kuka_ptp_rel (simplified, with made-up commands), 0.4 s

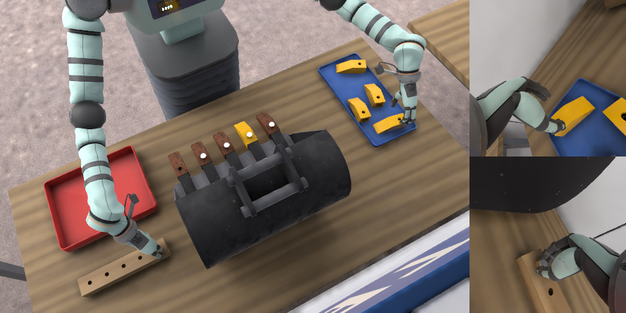R joints 37 31 -2 53 70 -70 -18, 594 -360 52, 0 0 -100, 91 43 0, 10, tips 13 27 105, 20 50 106, 6 50 104. L joints 31 49 -8 56 -133 65 136, 556 498 88, 0 0 -100, -98 17 0, 52, tips 13 -7 105, 18 -72 106, 4 -72 105. Torso joints 343. Base. Camera 895 -206 1051, -41 16 -90, 44 90 -4

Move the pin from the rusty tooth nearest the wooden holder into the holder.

R: GRIP(0.0)
R: SET_thumb({thumb_x -1.1, thumb_y -10.8, thumb_z 3.3})
R: SET_index({index_x 2.0, index_y 9.8, index_z 2.9})
R: SET_middle({middle_x 0.1, middle_y 3.6, middle_z 2.7})
L: PTP_REL {A1 0.52, A2 -2.11, A3 0.16, A4 -4.34, A5 1.10, A6 -2.84, A7 -2.65}
L: GRIP(52.3)
